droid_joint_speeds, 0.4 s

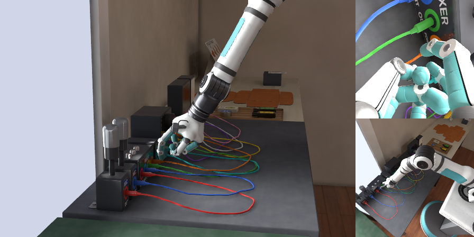R joints -19 63 87 88 -10 1, 726 182 53, 52 -1 -86, 25 -95 16, 26, tips 0 16 123, 25 -8 147, 16 22 147, 16 -12 101, 22 8 78. Torso joints 813. Base. Camera 407 1730 519, 18 -96 -21, -98 -19 0

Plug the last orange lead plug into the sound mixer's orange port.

[0.00, -0.06, 0.22, -1.55, -0.20, 1.53, 0.78, 0.000, 0.000, 0.000, 0.000, 0.000, 0.000, 0.000, 0.000, 0.000, 0.000, 0.000, 0.000, 0.000, 0.000, 0.000, 0.000, 0.000, 0.000, 0.000]
